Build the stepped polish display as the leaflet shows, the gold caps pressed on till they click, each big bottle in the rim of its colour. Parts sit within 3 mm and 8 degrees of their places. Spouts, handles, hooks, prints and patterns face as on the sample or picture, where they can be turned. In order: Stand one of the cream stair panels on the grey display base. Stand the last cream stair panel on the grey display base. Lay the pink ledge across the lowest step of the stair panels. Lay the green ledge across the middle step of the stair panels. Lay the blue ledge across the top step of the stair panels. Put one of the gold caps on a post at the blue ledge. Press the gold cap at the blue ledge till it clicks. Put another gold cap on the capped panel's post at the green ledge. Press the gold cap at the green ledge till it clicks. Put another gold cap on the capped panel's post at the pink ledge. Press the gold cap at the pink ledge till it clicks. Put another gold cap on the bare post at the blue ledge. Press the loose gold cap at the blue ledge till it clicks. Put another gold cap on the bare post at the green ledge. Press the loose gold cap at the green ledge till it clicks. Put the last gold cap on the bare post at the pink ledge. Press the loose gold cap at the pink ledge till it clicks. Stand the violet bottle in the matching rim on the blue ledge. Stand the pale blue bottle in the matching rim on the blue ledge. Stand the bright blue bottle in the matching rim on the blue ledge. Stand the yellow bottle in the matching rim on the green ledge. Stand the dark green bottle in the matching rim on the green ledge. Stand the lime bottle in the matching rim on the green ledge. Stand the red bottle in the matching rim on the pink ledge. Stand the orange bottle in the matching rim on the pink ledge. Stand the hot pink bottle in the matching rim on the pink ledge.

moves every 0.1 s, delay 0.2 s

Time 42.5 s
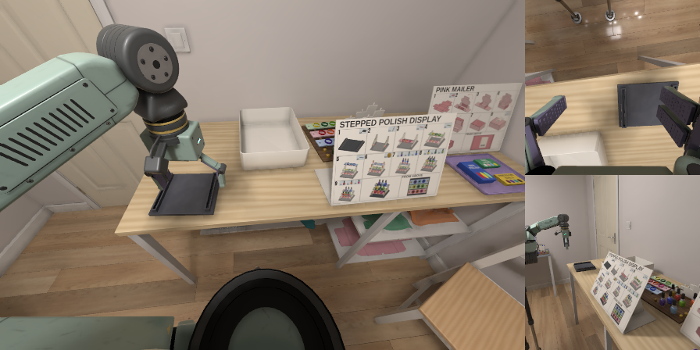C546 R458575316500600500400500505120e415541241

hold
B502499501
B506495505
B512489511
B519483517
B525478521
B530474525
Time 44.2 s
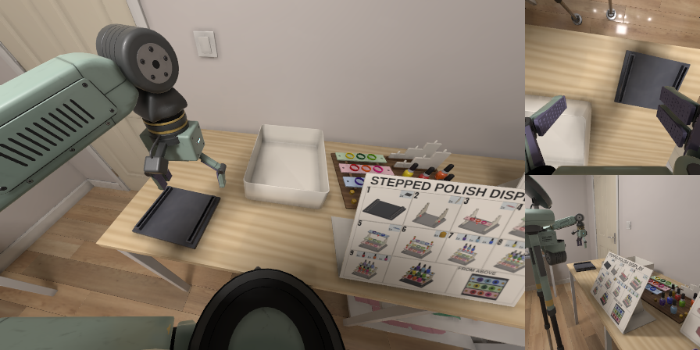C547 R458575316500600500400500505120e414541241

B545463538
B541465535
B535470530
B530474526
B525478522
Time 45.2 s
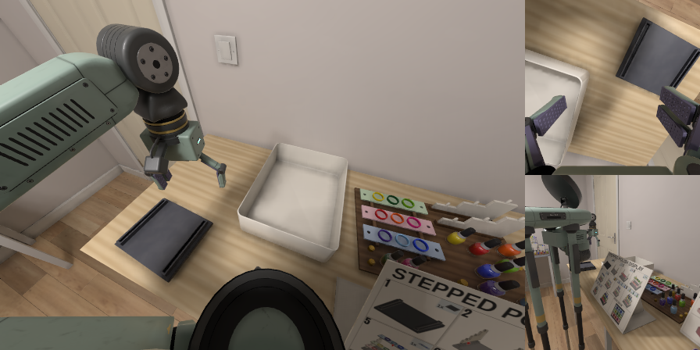C547 R458575315500600500400500505120e414541241

hold
hold
hold
hold
R507500500500500500460
R516501500500500500460
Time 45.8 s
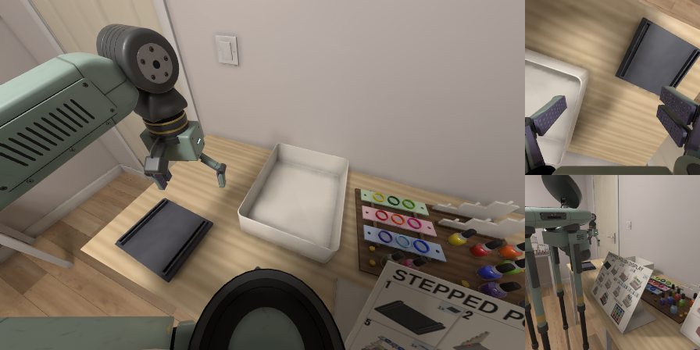C546 R458575316500600500400500505120e415541241

R531502500500498500460
R544502500499496500460e503492528
R551502500499494500460e502497541
R554503499498493499460e505498547
R555503499498491499460e509496551
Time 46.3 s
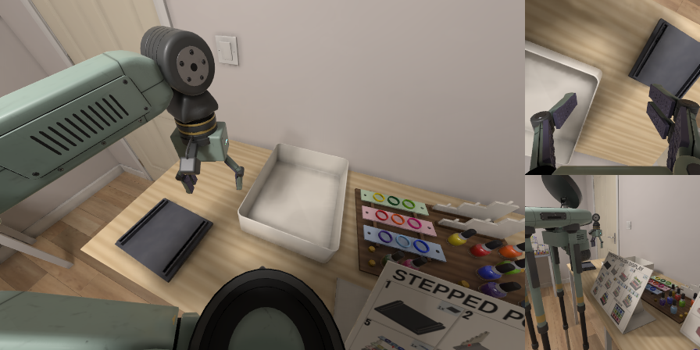C546 R476576316500600499400500500089e416538253

R556503500498491499460e513496554
R556503500498490499460e519494554
R556503499498489499466e524494554
R556503500498489499500e527496554
R556503500498489498500e531503557
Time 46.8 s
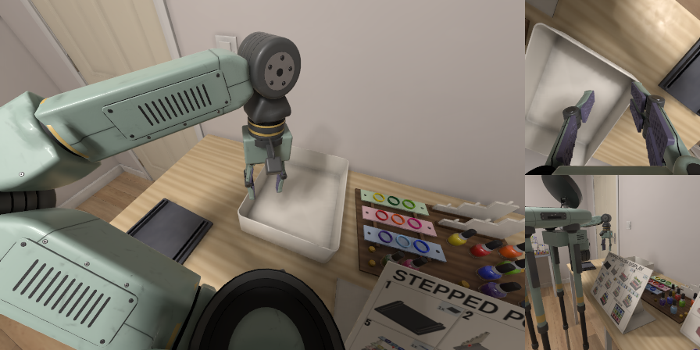C547 R505577315500600495402499482043e425534280

R557503500498488498500e536510561
R557503500498488498500e540509555
R556503500497487498500e543507548
R555502500498487498500e545507542
R556502500498487498500e546507538
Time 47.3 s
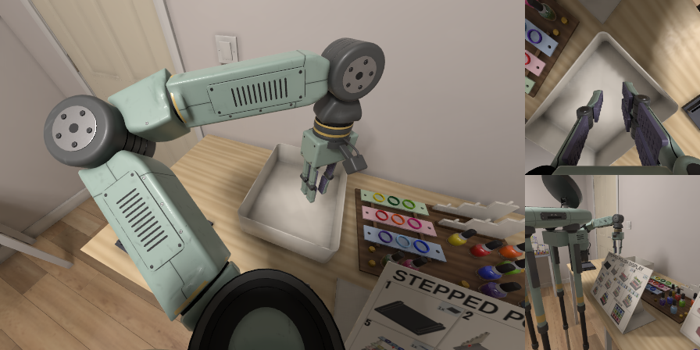C547 R534579315503600491408499462028e445536309

R555503500498487498500e548510534
R556503500498487497500e549508529
R556503500498487497500e550510525
R556502500498487497500e549506519
R556503501498487497500e547501513
